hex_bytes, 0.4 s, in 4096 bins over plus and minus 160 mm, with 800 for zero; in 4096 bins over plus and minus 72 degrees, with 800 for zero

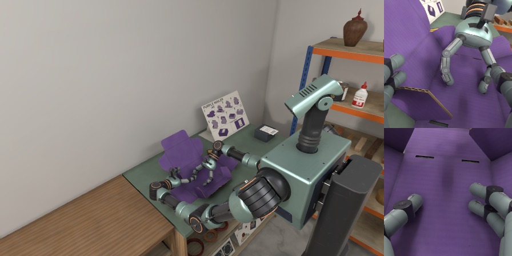R 5 987 1039, -57 63 -53, -75 -11 66, 58, tips 0 -41 145, 12 34 147, -12 34 146. L -69 915 1021, 62 21 76, 78 -10 -61, 106, tips 0 62 146, 12 -60 147, -12 -61 147. Base. Camera 1008, -2 51 86, 100 4 0

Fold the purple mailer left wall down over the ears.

8008008008008008008F380080080080080080080080080081C8587DF7E382D7F333A80080080080080080080080E806800800800
